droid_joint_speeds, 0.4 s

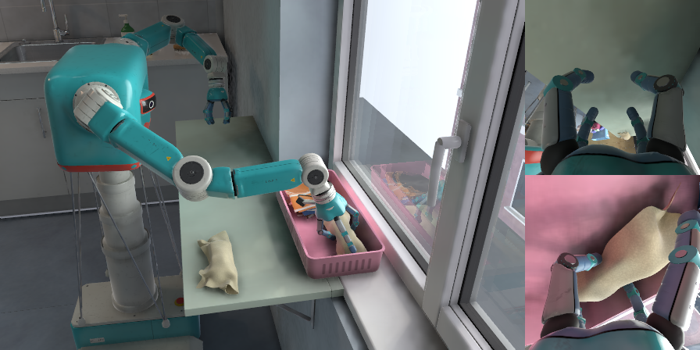R joints 50 43 -18 52 49 -71 -3, 657 -471 33, 43 1 -90, 90 4 43, 44, tips 0 -28 122, 94 0 110, 0 29 122, -92 0 112. L joints 75 81 -84 125 -81 54 87, 371 246 89, -1 -35 -94, 85 49 -19, 69, tips 0 41 123, 42 0 123, 0 -41 123, -41 0 123. Torso joints 387. Base. Camera 305 -1492 768, 12 88 -47, 99 -14 -1

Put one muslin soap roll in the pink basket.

[0.00, 0.01, 0.00, 0.01, 0.00, -0.01, 0.00, 0.80, 0.000, -0.006, 0.004, -0.012, 0.000, 0.010, 0.000, 0.012, 0.005, 0.008, 0.000, 0.010, 0.00, 0.00, 0.00, 0.00, 0.00, 0.00, 0.00, 0.45, 0.000, 0.000, 0.000, 0.000, 0.000, 0.000, 0.000, 0.000, 0.000, 0.000, 0.000, 0.000, 0.000, 0.000, 0.000, 0.000]
